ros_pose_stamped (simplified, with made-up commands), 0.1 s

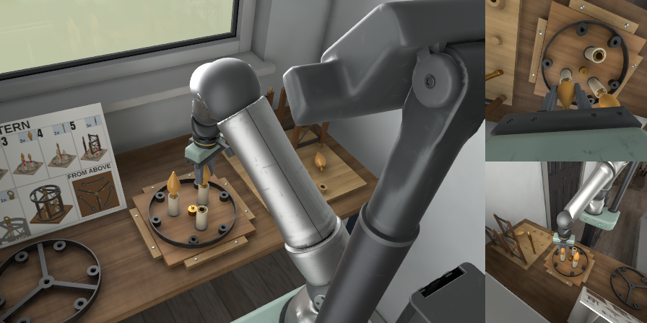R 547 -5 882, 0 0 -100, -39 92 0, 32. Camera -203 416 1719, 60 -44 -67, -51 -85 10
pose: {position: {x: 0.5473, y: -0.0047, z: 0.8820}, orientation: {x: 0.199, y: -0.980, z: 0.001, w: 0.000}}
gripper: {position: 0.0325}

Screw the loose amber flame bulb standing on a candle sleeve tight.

pose: {position: {x: 0.5477, y: -0.0038, z: 0.8831}, orientation: {x: 0.004, y: -1.000, z: 0.001, w: 0.000}}
gripper: {position: 0.0245}
